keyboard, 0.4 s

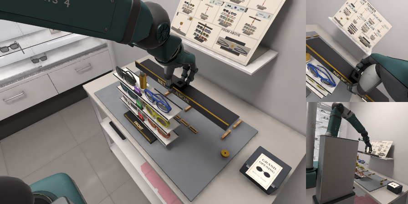R 62 336 403, -2 100 2, 77 0 64, 40, tips 15 18 124, 22 73 125, 4 74 125. Base. Camera 712, -2 71 70, 100 3 0

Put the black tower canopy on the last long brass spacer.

> w1 x15 thumb 1 0 0 B 66 0 0.0
